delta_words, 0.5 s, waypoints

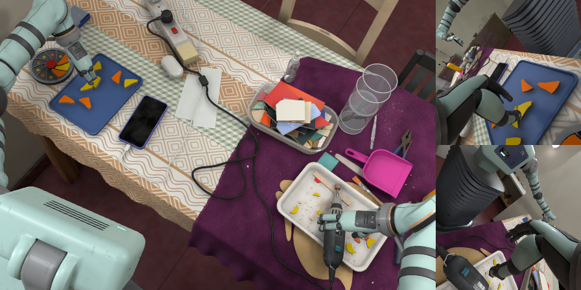R 324 984 283, -9 99 8, -97 -11 21, 61, tips 12 3 105, 18 76 105, 3 76 105. L -284 1108 729, 0 100 1, -70 0 71, 12, tips 13 -22 104, 13 -56 105, 5 -37 63. Base. Camera 1155, 6 90 44, 100 -7 0

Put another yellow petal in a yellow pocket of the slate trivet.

R right 0 tipaway 0 close 1t500500500i499501500m500500500 L down 32 near 2 tipnear 1 cw 1 open 1t500500500i500500500m500500500 B500500500
